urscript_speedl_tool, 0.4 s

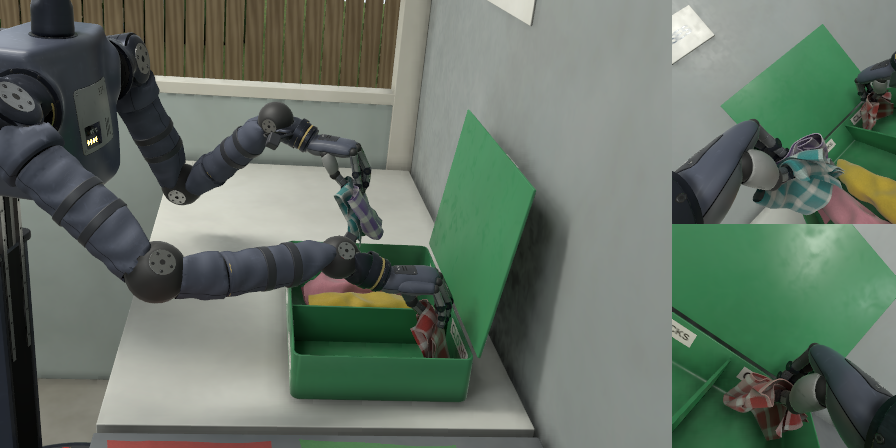R 237 713 1288, 50 86 5, 86 -50 7, 0, tips 15 36 125, 23 51 126, 4 51 127, -13 47 121, -28 49 109. L 91 595 1581, 48 87 -13, -84 50 23, 3, tips 16 -33 126, 22 -52 126, 3 -51 126, -13 -49 122, -28 -49 110. Base. Camera 832, 3 39 92, 100 -8 0

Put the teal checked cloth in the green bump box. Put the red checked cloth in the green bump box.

speedl(in_tool([-0.001, -0.063, 0.000, 0.03, 0.00, 0.00]), a=5) # right
rq_move(255) # right
set_thumb([0.000, 0.000, 0.000]) # right
set_index([0.000, 0.000, 0.000]) # right
set_middle([0.000, 0.000, 0.000]) # right
set_ring([0.000, 0.000, 0.000]) # right
set_little([0.000, 0.000, 0.000]) # right
speedl(in_tool([0.000, 0.000, 0.000, 0.00, 0.00, 0.00]), a=5) # left
rq_move(255) # left
set_thumb([0.000, 0.000, 0.000]) # left
set_index([0.000, 0.000, 0.000]) # left
set_middle([0.000, 0.000, 0.000]) # left
set_ring([0.000, 0.000, 0.000]) # left
set_little([0.000, 0.000, 0.000]) # left
set_base([0.000, 0.000, 0.000])
